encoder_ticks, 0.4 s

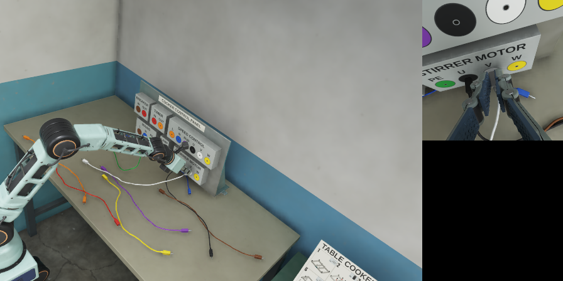R joints 23 28 12 91 14 19 -27, 732 -131 94, 71 0 -71, 0 -100 1, 10. Torso joints 150. Base. Camera -175 -845 1072, 68 47 -57, 66 -72 20
2313,2370,2185,3078,2210,2259,1744,10,150,0,0,2048

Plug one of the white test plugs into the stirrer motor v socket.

2320,2368,2195,3088,2215,2242,1737,26,150,0,0,2048
